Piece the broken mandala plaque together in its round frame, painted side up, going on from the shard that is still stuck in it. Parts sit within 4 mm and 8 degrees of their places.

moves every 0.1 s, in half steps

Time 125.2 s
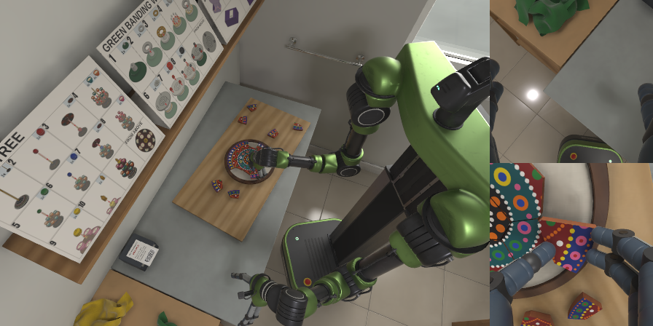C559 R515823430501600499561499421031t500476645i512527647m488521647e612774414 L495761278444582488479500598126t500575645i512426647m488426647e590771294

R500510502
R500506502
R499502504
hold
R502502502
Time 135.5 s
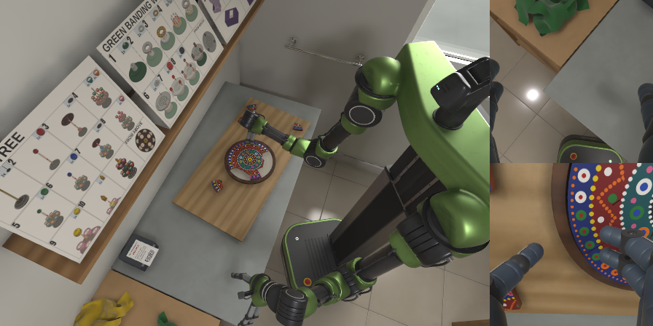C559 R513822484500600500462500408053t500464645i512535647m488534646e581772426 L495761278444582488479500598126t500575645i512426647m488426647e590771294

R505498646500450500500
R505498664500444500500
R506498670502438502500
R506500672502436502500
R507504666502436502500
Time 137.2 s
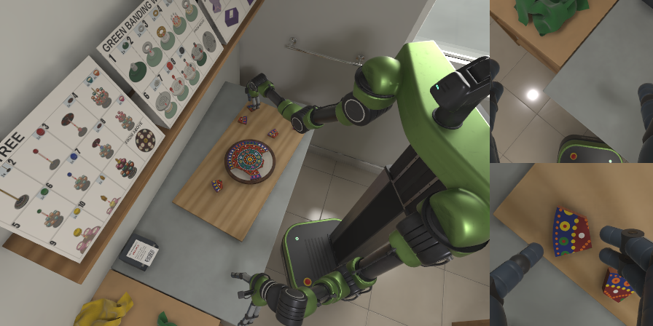C559 R513825546500600499539500408053t500464645i512535647m488534646e569757460 L495761279444582488479500598126t500575645i512426647m488426647e590771294

hold
hold
hold
R504510501500498500500t500504500i500496500m500496500
R504522501t500505500i500495500m500495500
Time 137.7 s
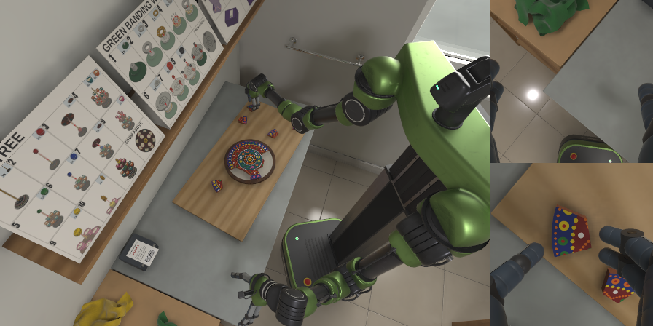C559 R513826546500600499540499408050t500466645i512533647m488533646e569757460 L495761279444582488479500598126t500575645i512426647m488426647e590771294

R504526501t500505500i500495500
R504520499t500505500i500495500m500495500
R504512499t500505500i500495500m500495500
Rt500505500i500495500m500495500
R502500498t500505500i500495500m500495500
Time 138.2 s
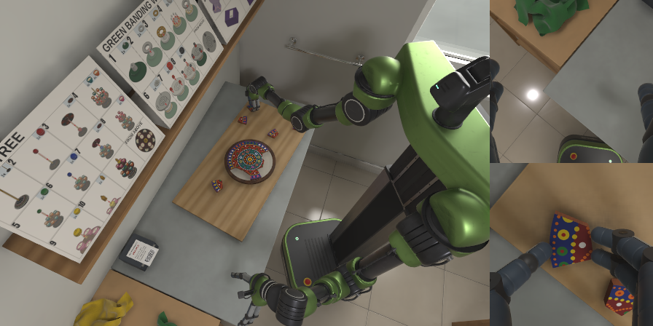C559 R514830546500600499540499408036t500473645i512526647m488526646e569756461 L495761279444582488479500598126t500575645i512426647m488426647e590771294

Rt500505500i500495500m500495500
Rt500499500i500495500m500501500
Ri500495500m500501500
Rt500501500i500499500m500499500
Rt500505499i500498499m500496499
Rt500509498i500495498m500494499
hold
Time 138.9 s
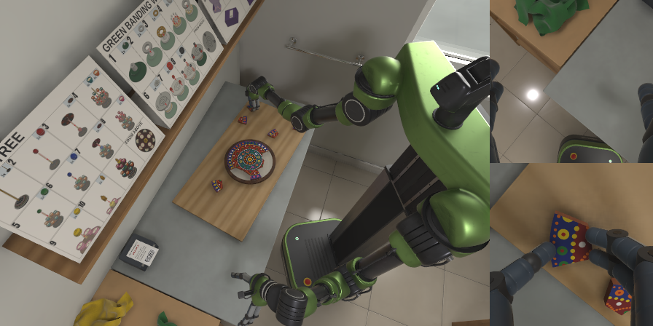C559 R514830546500600499540499408027t500478645i512521646m488523646e569756461 L495761279444582488479500598126t500575645i512426647m488426647e590771294

Rt500506499i500495499m500495499
Rt500506499i500495499m500494499
Rt500506498
hold
R502492498i500494498
R502484498
R502472498
R502464498
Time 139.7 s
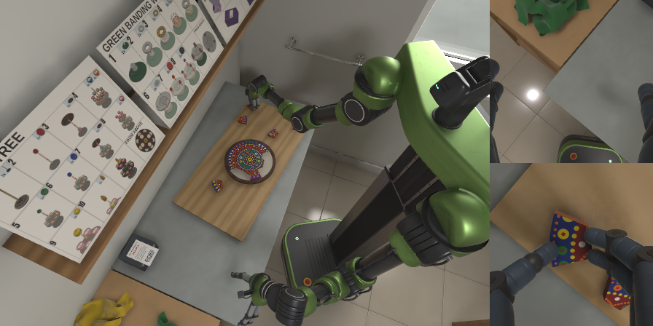C559 R514827546500600499540499408026t500479645i512520646m488523647e569757460 L495761279444582488479500598126t500575645i512426647m488426647e590771294

R501460494502504500500
R499460490506510503500
R499466480509522507500
R496472469513534512500
R494478455516548516500
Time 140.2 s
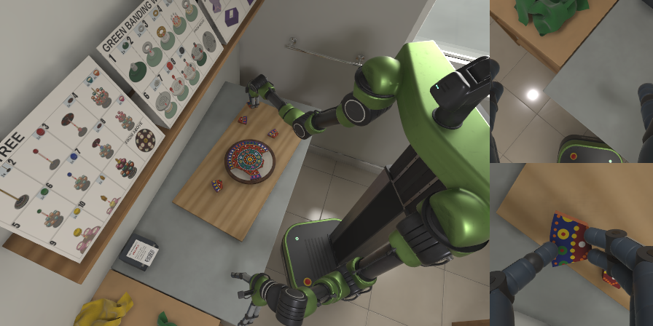C559 R513820544497600504530505405026t500479645i512520646m488523647e571761455 L495760279444582488479500598126t500575645i512426647m488426647e590771294

R491480444519558521500
R490484436519564527500
R490484436516566530500
R490484436514566534500
R490484438511566536500
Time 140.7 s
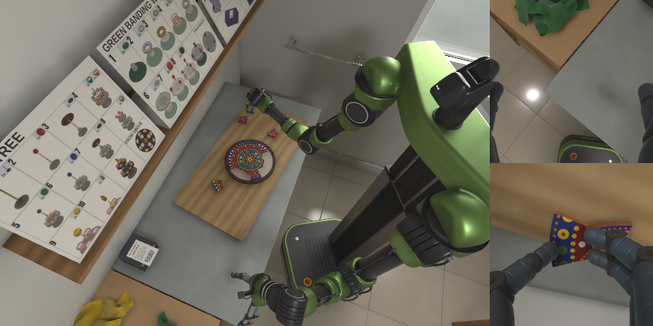C559 R511817531483596521481518403026t500479645i512520646m488523647e577768440 L495761278444582488479500598126t500575645i512426647m488426647e590771294

R490486438507564539500
R490486438503564541500
R490488436499562542500
R488488434496562544500
R488490434492560545500
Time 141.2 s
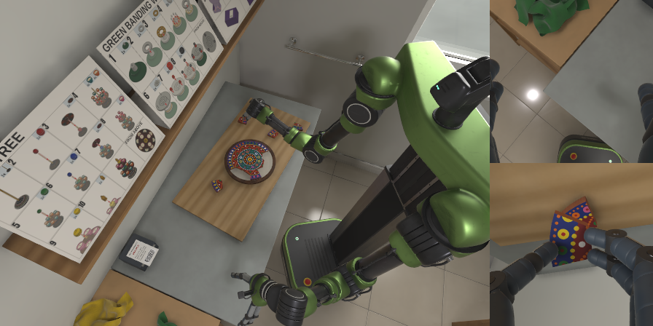C559 R508814516466587536431504428026t500479645i512520646m488523647e582772430 L495761279444582488479500598126t500575645i512426647m488426647e590771294

R488490436486560545500
R488492436480558544500
R488494436476556543500
R488496434473556541500
R486496434467556538500
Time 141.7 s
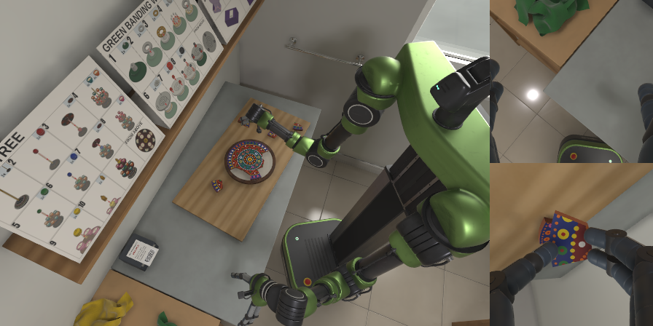C559 R505813502456580540411469466026t500478645i512520646m488523647e585773426 L495761278444582488479500598126t500575645i512426647m488426647e590771294

R486496434463556536500
R486498434461554535500
R486498434459554535500
R486498434457554533500
R486498434457554533500
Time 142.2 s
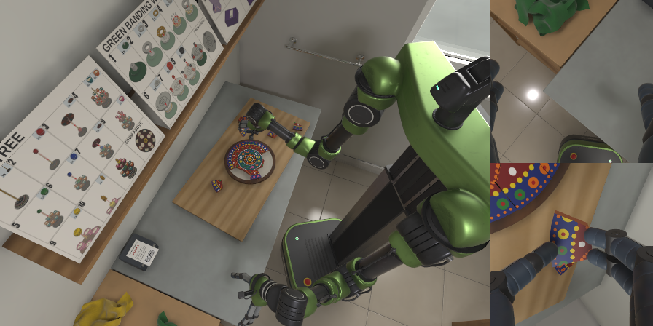C559 R502812489452580537417445511026t500478645i512520646m488523647e586773424 L495761278444582488479500598126t500575645i512426647m488426647e590771294

R486498434456554531500
R486500434454554528500
R484500433452554524500
R484502433451554520500
R484502433450556514500
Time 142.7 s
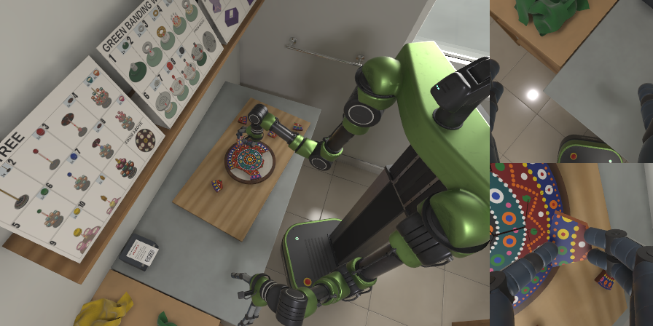C559 R499813472451583529446446565026t500478645i512520646m488523647e588774423 L495761278444582488479500598126t500575645i512426647m488426647e590771294

R484504435451556508500
R484506435449556503500
R484508435452558498500
R484510435452558494500
R484510435457560488500
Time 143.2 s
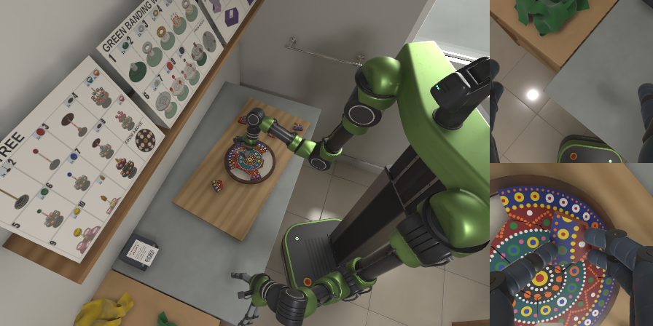C559 R495815458463591516482476595026t500478645i512520646m488523647e587774423 L495761278444582488479500598126t500575645i512426647m488426647e590771294

R484510437460562485500
R484510437464562481500
R484512437467564478500
R484514435471564474500
R484516435475564473500
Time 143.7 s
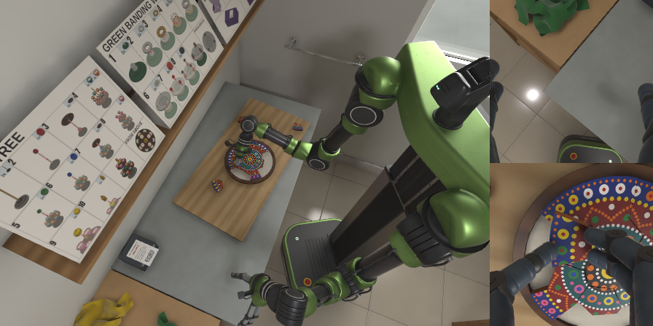C559 R492818445482598506523498597026t500478645i512520646m488523647e584773422 L495761278444582488479500598126t500575645i512426647m488426647e590771294

R487516444483558476500
R490514454488548480500
R494510469492534485500
R497506479495520489500
R499502490499510494500
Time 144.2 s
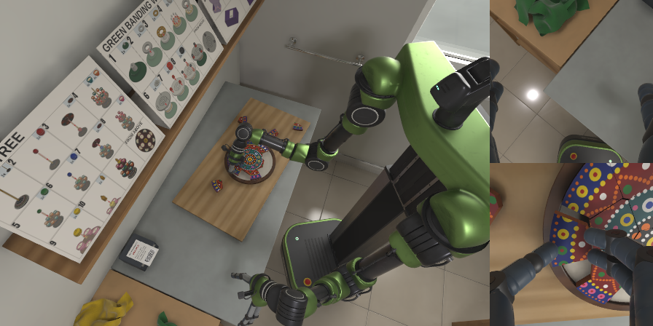C559 R491821435500600500555500584026t500478645i512520646m488523647e582773421 L495761278444582488479500598126t500575645i512426647m488426647e590771294

hold
hold
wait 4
R504498502
hold
hold
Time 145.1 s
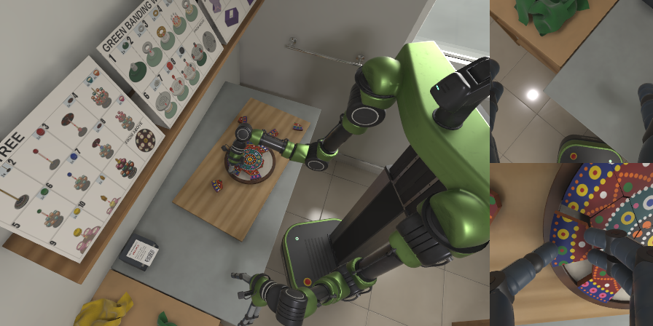C559 R491821435500600501555499583026t500478645i512520646m488523647e582773421 L495761278444582488479500598126t500575645i512426647m488426647e590771294

hold
R502504500
R502510500500502500500
R502516500
R502514500
R504510502
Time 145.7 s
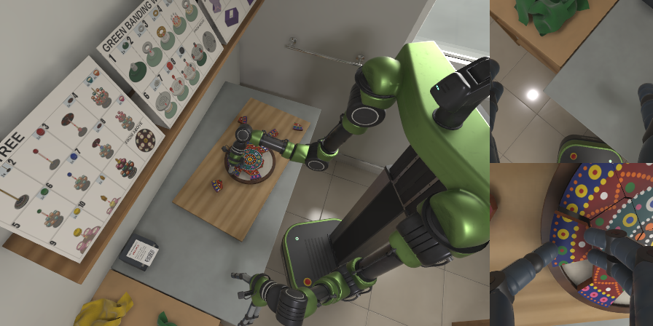C559 R491824435501600501556499583026t500478645i512520646m488523647e582773421 L495761278444582488479500598126t500575645i512426647m488426647e590771294

R503506504
hold
R503500504
R503500504
R504502502
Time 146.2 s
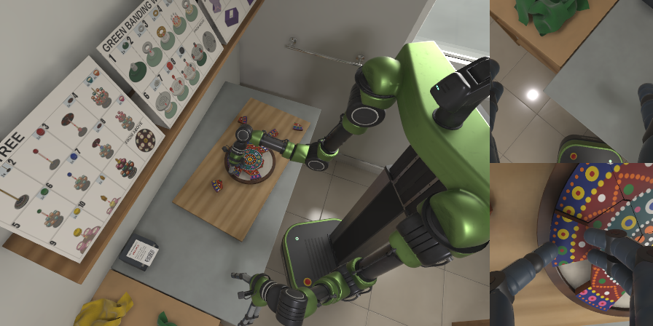C559 R491825436501600501556499583026t500478645i512520646m488523647e582773421 L495761278444582488479500598126t500575645i512426647m488426647e590771294

R502504500
R502506500
hold
hold
hold
R502496500
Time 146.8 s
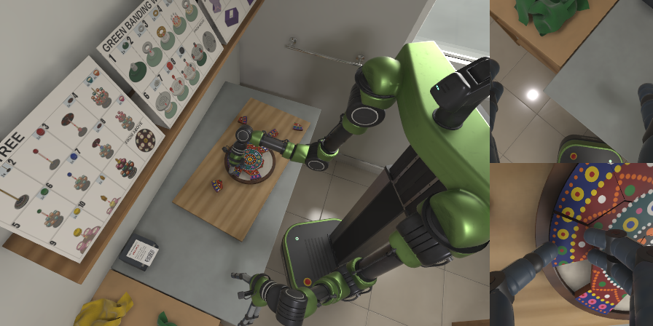C559 R491826436500600501556499583026t500478645i512520646m488522647e582773421 L495761278444582488479500598126t500575645i512426647m488426647e590771294

R502492500t500501499i500500499m500499499
R502486500t500491501i500510501m500508500
R502482502t500484501i500517501m500515500
R503480510500504500500t500484501i500516501
R505482523500510500500
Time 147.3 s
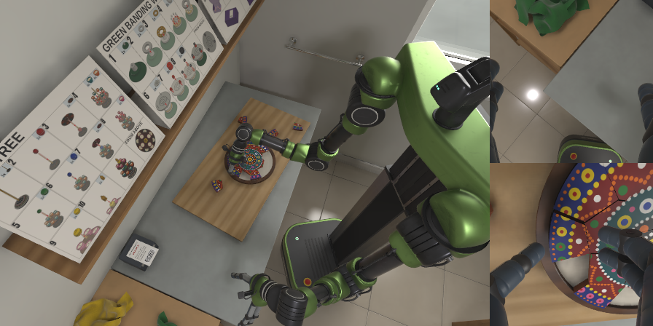C559 R491823437500600501557499582054t500464646i512535647m488535647e582773421 L495761278444582488479500598126t500575645i512426647m488426647e590771294

R508486547500522500500m500504500
R511492572500532500500
R513496605500546500500
R516498627500556500500
R518498643500564500500
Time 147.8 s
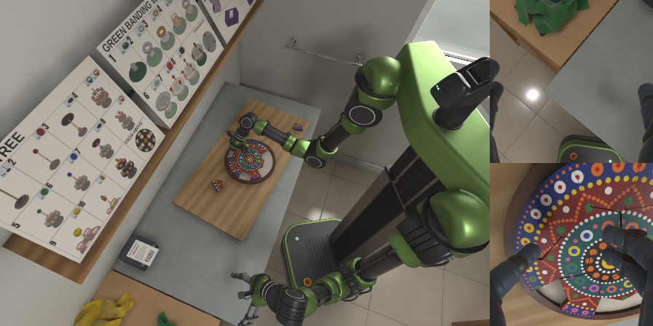C559 R493822457501600500579500561059t500461645i512537647m488537647e582772425 L495761278444582488479500598126t500575645i512426647m488426647e590771294

R519498648500564500500
R519498650502564500500
R521500650502562500500
R519498650502560500500
R519500648502558500500
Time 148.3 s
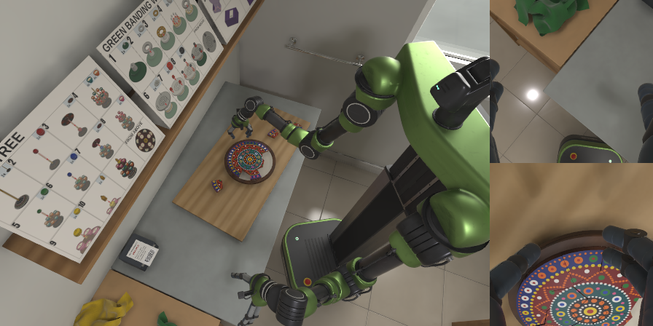C559 R496822490501600499598500518059t500461645i512537647m488537647e578770435 L495761278444582488479500598126t500575645i512426647m488426647e590771294

R519500648502556500500
R519504646502554500500
R517508629502548500500
R515510605502538500500
R509510572502526500500
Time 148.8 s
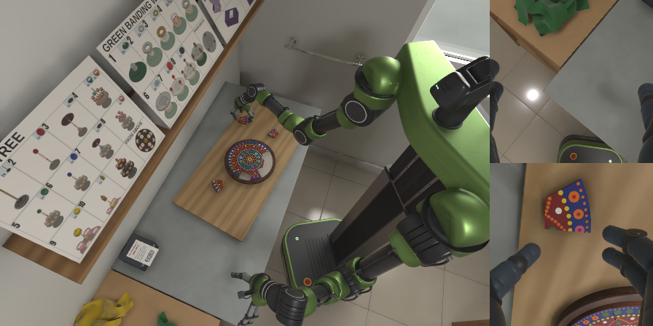C559 R499823517500600498599499484059t500461645i512537647m488537647e572764449 L495760279444582488479500598126t500575645i512426647m488426647e590771294

R506506547504518501500
R505504523
hold
hold
R502498498500500500500
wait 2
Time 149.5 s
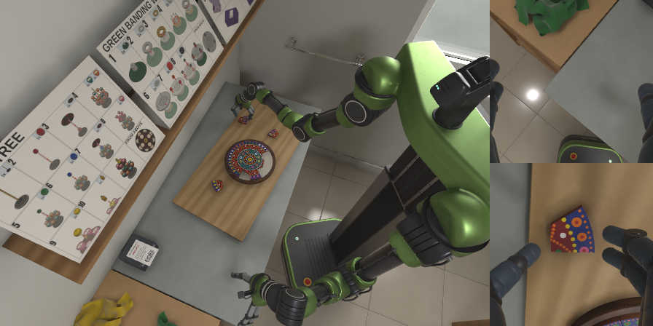C559 R499825523500600500597500476059t500461645i512537647m488537647e571762452 L495761279444582488479500598126t500575645i512426647m488426647e590771294

hold
hold
R500496498
R501496496
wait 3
R502510500t500504500i500496500m500496500
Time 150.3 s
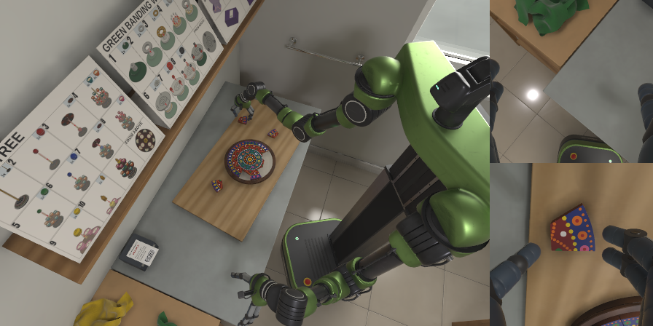C559 R499825523500600500597500476059t500461645i512537647m488537647e571762452 L495761279444582488479500598126t500575645i512426647m488426647e590771294

R504522501t500505500i500495500m500495500
R504526501t500505500i500495500m500495500
R504522499t500505500i500495500m500495500
R502512500t500505500i500495500m500495500
R502506498t500505500i500495500m500495500
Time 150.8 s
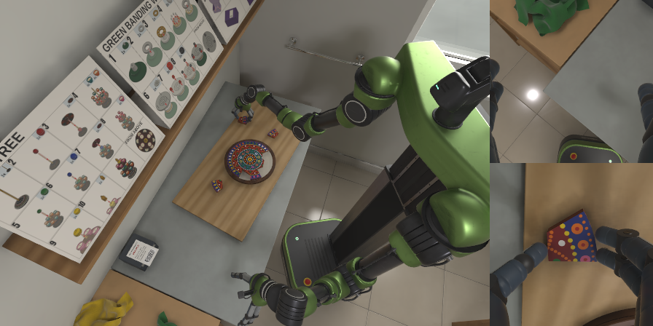C559 R499829523500600499597500476044t500469646i512530647m488530647e570761453 L495761279444582488479500598126t500575645i512426647m488426647e590771294

Rt500505500i500494500m500495500
Rt500505500i500494500m500495500
Rt500505500i500494500m500495500
Rt500505500i500494500m500495500
Rt500505500i500494500m500495500
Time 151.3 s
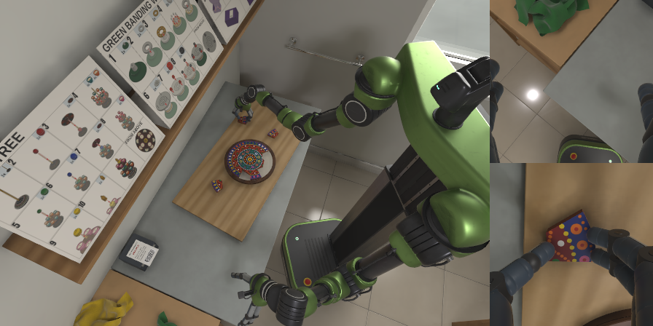C559 R499829523500600500597500476031t500476646i512523647m488526647e570761453 L495761279444582488479500598126t500575645i512426647m488426647e590771294

Rt500505500i500494500m500499500
Rt500503499i500497499m500497499
Rt500506498i500495498m500495498
Rt500509497i500492497m500492498
hold
Rt500509497
hold
R502492498
R502484498
R502472498
R502466498
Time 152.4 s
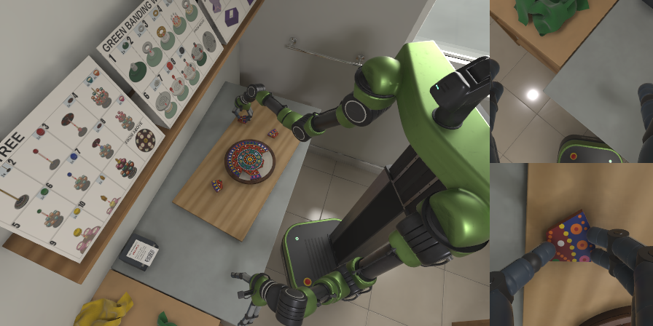C559 R499827523500600500597500476031t500476645i512523647m488526647e570762452 L495761279444582488479500598126t500575645i512426647m488426647e590771294

R502462496502496500500
R503462492504490502500
R506466485507478507500
R509472477511466509500
R512478469517452510500
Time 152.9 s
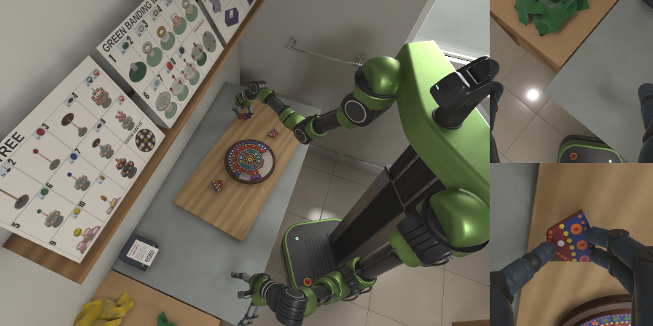C559 R500820521497600503599503487031t500476645i512523647m488526647e573764449 L495761279444582488479500598126t500575645i512426647m488426647e590771294

R513482461521440511500
R514486457523432511500
R514486455525430511500
R516486456527430510500
R516486456529432506500
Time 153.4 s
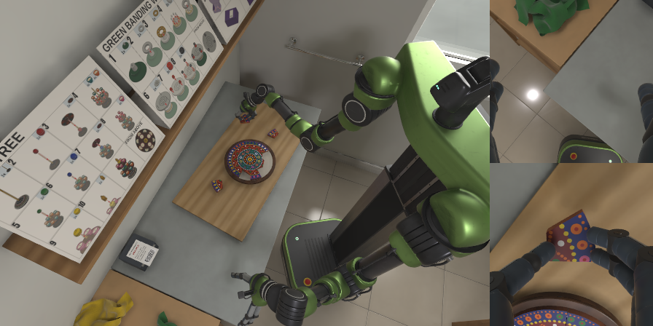C559 R502817514485598515594509531031t500476645i512523647m488526647e580769442 L495761279444582488479500598126t500575645i512426647m488426647e590771294

R516488456530432504500
R514488455532432502500
R514488457532432500500
R514490457533434498500
R516490458533434496500
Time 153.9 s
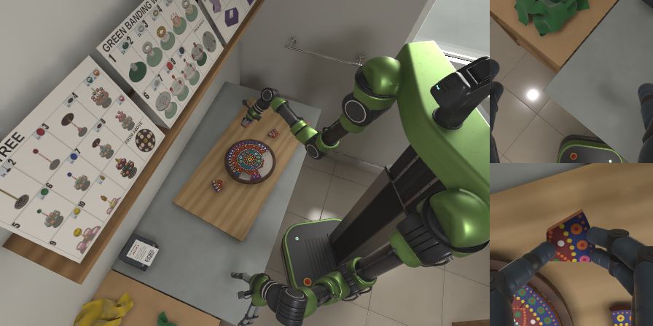C559 R505815504470591528562496578031t500476645i512523647m488526647e586772434 L495761279444582488479500598126t500575645i512426647m488426647e590771294

R516490456535434494500
R514492455536434491500
R514492455536436489500
R514492455536436487500
R516494456536436487500
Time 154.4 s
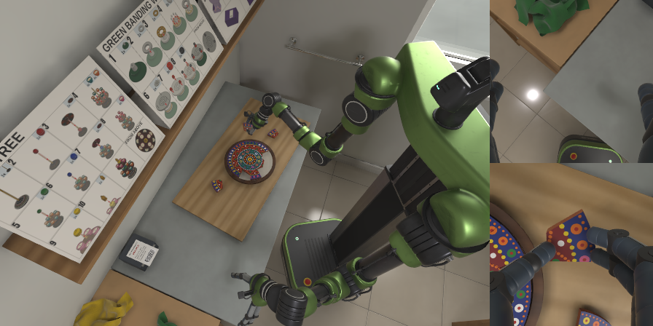C559 R508813495461585534522472594031t500476645i512523647m488526647e590773427 L495761278444582488479500598126t500575645i512426647m488426647e590771294

R516494456536438485500
R514494455537438483500
R514494457537438481500
R514496457537438481500
R514498457535438478500
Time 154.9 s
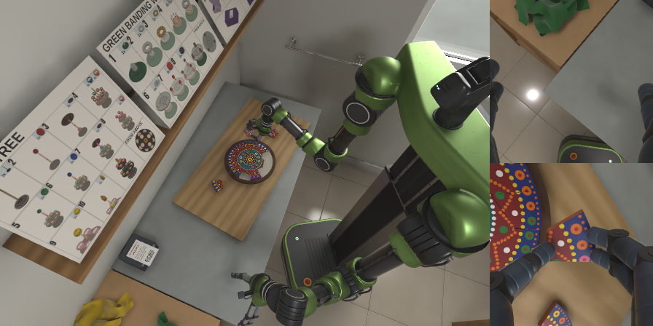C559 R511812485452580537469445578031t500476645i512523647m488526647e594774421 L495761278444582488479500598126t500575645i512426647m488426647e590771294

R514498455535438476500
R514498457534438474500
R516498458534438474500
R514498457532438474500
R514500457532438472500
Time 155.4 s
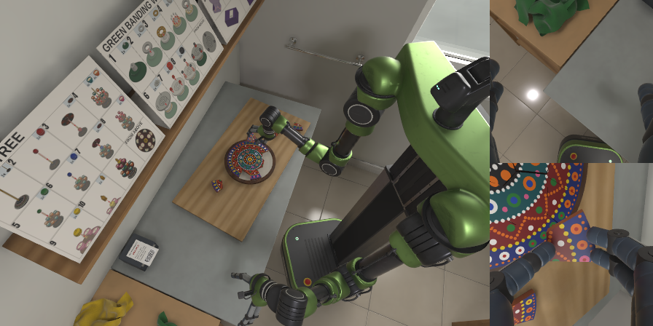C559 R514812476450579535430439538031t500476645i512523647m488526647e599775416 L495761278444582488479500598126t500575645i512426647m488426647e590771294

R514500457530438472500
R513502459528438471500
R513502459526438471500
R511504459526438471500
R511504459524438471500
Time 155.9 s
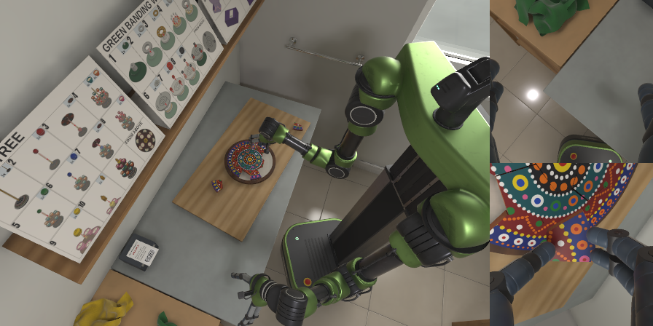C559 R516813467452583529412454487031t500476645i512523647m488526647e605775413 L495761278444582488479500598126t500575645i512426647m488426647e590771294

R511504459524436469500
R513504461522436469500
R513504461520434470500
R511504461518434470500
R511506461516434470500
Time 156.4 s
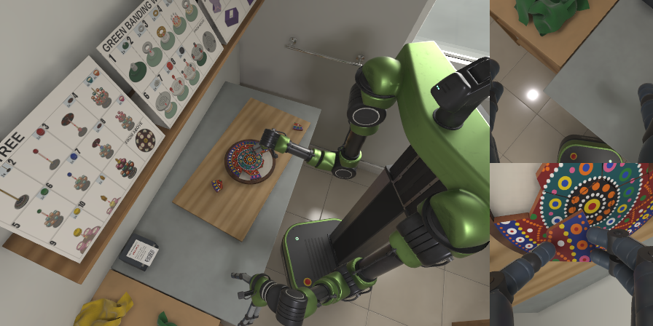C559 R519814458459589521423479439031t500476645i512523647m488526647e610774412 L495761278444582488479500598126t500575645i512426647m488426647e590771294

R511506463514434472500
R511508463512432471500
R511508463510432471500
R511508463510432473500
R511508463508432473500
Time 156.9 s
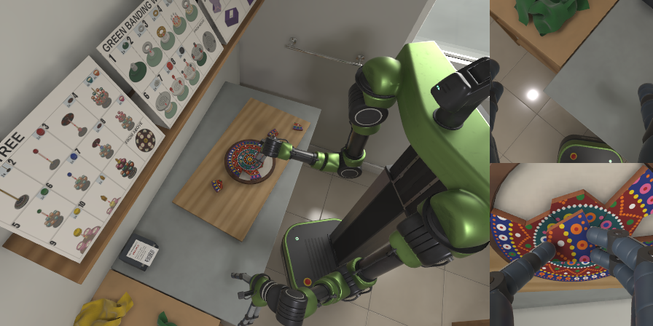C559 R521816449472595512461500408031t500476645i512523647m488526647e615774412 L495761278444582488479500598126t500575645i512426647m488426647e590771294

R511510463505430474500
R511510463503430474500
R511510465501430474500
R511510465499430476500
R509510465499430478500
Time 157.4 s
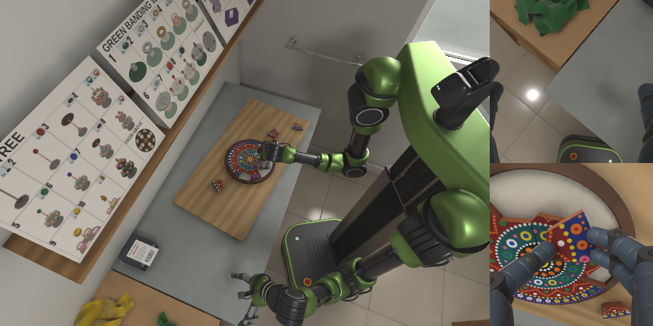C559 R524819441488599504515506401031t500476645i512523647m488526647e619773413 L495761278444582488479500598126t500575645i512426647m488426647e590771294

R508510469497438479500
R507510475496450483500
R506508483498466488500
R503506490497478492500
R503502494499488496500
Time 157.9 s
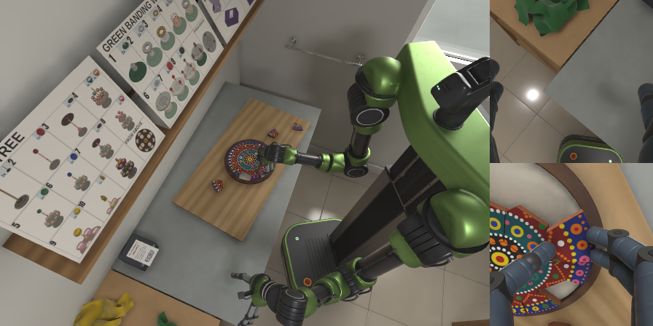C559 R525821436499600500549500413031t500476645i512523647m488526647e620773413 L495761278444582488479500598126t500575645i512426647m488426647e590771294

R502500498
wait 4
R502500502
hold
hold
hold
R502506502
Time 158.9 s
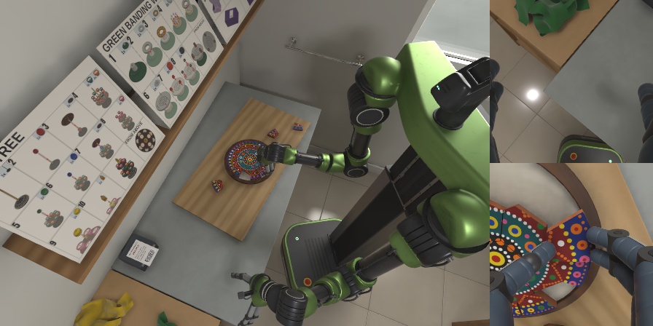C559 R525821436500600500550500414031t500476645i512523647m488526647e620773413 L495761278444582488479500598126t500575645i512426647m488426647e590771294

R502510502
R502514502
R502514502
R500512502
R498508502
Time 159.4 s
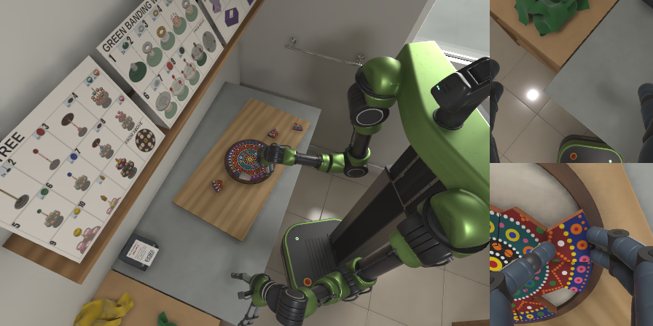C559 R525824436500600500550500414031t500476645i512523647m488526647e620773413 L495761278444582488479500598126t500575645i512426647m488426647e590771294

R496502501
R496500501
R498500500
R500502500
R502506500
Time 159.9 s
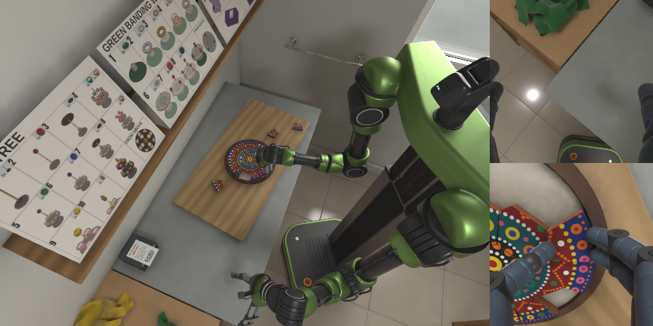C559 R524825436500600500550500414031t500476645i512523647m488526647e619773413 L495761278444582488479500598126t500575645i512426647m488426647e590771294

R502506500
R502506500
hold
hold
hold
R502496500
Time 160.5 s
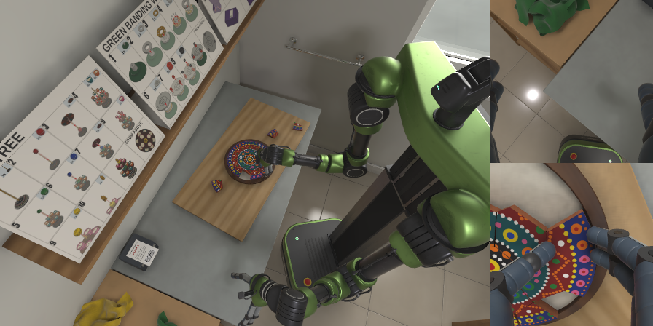C559 R524826436500600500550500414031t500476645i512523647m488526647e619773413 L495761278444582488479500598126t500575645i512426647m488426647e590771294

R502492500t500502499i500498499m500498499
R502486500t500490500i500510500m500509500
R502482502t500482500i500519500m500516500
R505480511500506500500t500482500i500519500m500516500
R507482525500514500500
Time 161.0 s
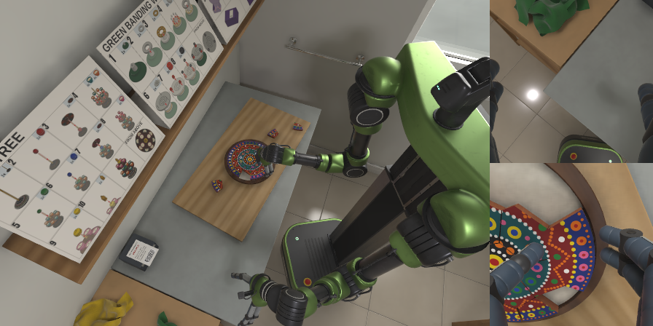C559 R525823436500600500550500413059t500462646i512537647m488538647e619773413 L495761278444582488479500598126t500575645i512426647m488426647e590771294

R516488550500526500500t500495500
R522494578500540500500
R534498611500556500500
R541498636500568500500
R545498653500574500500
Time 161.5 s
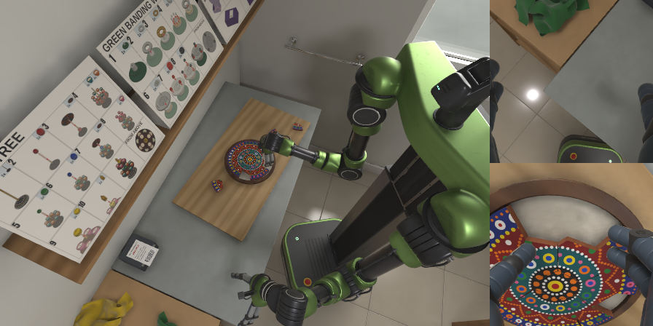C559 R528822451500600499525499403068t500457645i512542647m488542647e614774410 L495761278444582488479500598126t500575645i512426647m488426647e590771294

R548500660502574498500
R548502660502572498500
R546504657502568498500
R542508639502558498500
R535510616502546498500
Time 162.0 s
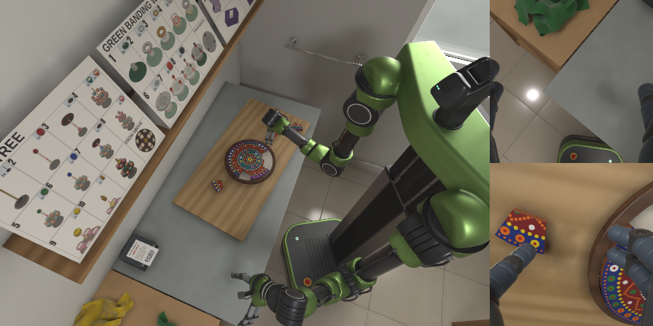C559 R538823488499600498468498405068t500457646i512542647m488542647e598775417 L495761278444582488479500598126t500575645i512426647m488426647e590771294

R526510580502532498500
R516508550502520498500
R509504525502510498500
hold
R502498502502502500500
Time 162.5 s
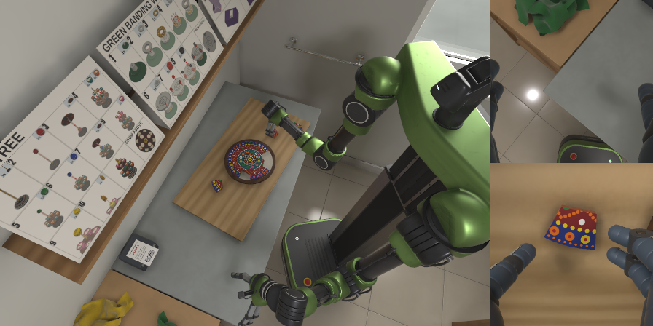C559 R541824500500600499453499411068t500457646i512542647m488542647e593774423 L495761279444582488479500598126t500575645i512426647m488426647e590771294

hold
hold
R502512500t500504500i500496500m500496500
R504524501t500505500i500495500m500495500
R504530499t500505500m500495500
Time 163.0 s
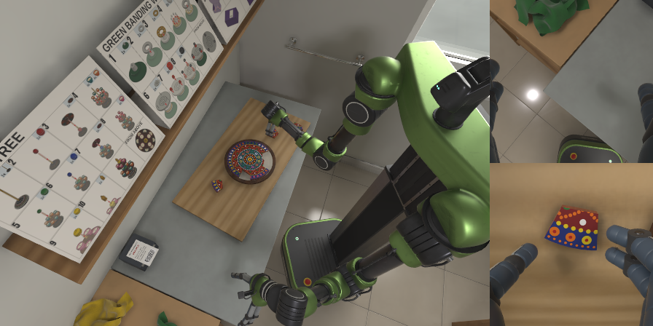C559 R541826500500600500453500412063t500459646i512540647m488539647e593774423 L495761278444582488479500598126t500575645i512426647m488426647e590771294

R504524499t500505500i500495500m500495500
Rt500505500i500495500m500495500
R502506500t500505500i500495500m500495500
Rt500505500i500495500m500495500
Rt500505500i500495500m500495500
